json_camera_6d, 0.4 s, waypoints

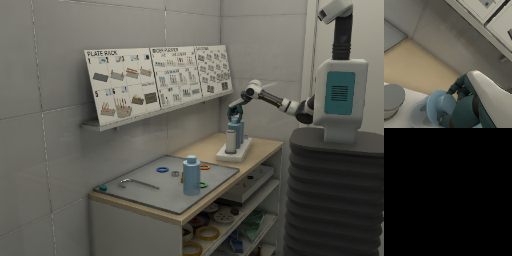R 244 -43 2102, 0 97 23, -84 -13 53, 19, tips 15 24 124, 15 72 125, 7 44 64, -10 41 57, -21 41 52. Base. Camera 654, 0 -97 -24
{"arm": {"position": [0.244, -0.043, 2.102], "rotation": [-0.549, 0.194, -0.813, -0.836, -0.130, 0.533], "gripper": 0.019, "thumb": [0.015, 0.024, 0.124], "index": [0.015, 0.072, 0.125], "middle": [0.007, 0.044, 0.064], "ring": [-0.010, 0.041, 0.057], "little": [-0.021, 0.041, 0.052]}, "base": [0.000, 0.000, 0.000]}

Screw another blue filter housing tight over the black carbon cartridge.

{"arm": {"position": [0.244, -0.043, 2.102], "rotation": [-0.998, 0.011, -0.063, -0.064, -0.233, 0.970], "gripper": 0.005, "thumb": [0.017, 0.040, 0.119], "index": [0.017, 0.055, 0.121], "middle": [0.007, 0.045, 0.063], "ring": [-0.011, 0.042, 0.057], "little": [-0.021, 0.042, 0.051]}, "base": [0.000, 0.000, -0.001]}
